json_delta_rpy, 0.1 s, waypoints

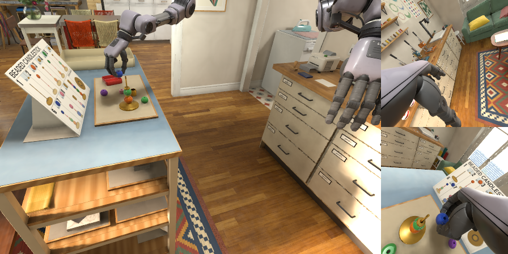R 459 -369 172, 0 1 -100, 98 -18 0, 25, tips 14 27 124, 22 67 125, 5 66 125, -12 42 56, -28 40 51. L 593 424 333, 0 0 -100, -100 0 0, 96, tips 15 12 123, 26 -105 124, 5 -106 125, -16 -106 122, -40 -102 103. Base. Camera 1092 346 542, -72 -38 -58, -51 86 6

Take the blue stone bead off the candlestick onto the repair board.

{"right": {"position": {"x": 1.8, "y": -31.6, "z": -43.4}, "rotation": {"roll": -0.2, "pitch": -0.4, "yaw": -0.1}, "grip": 0.11, "thumb": {"thumb_x": 2.4, "thumb_y": 13.5, "thumb_z": -2.9}, "index": {"index_x": -1.0, "index_y": -7.6, "index_z": -2.0}, "middle": {"middle_x": 0.0, "middle_y": -6.7, "middle_z": -2.2}, "ring": {"ring_x": 0.1, "ring_y": 0.1, "ring_z": -0.1}, "little": {"little_x": 0.2, "little_y": 0.1, "little_z": -0.1}}, "left": {"position": {"x": 0.0, "y": 0.3, "z": -0.4}}, "base": {"forward": 0.3, "left": 0.4, "turn_left": 0.0}}
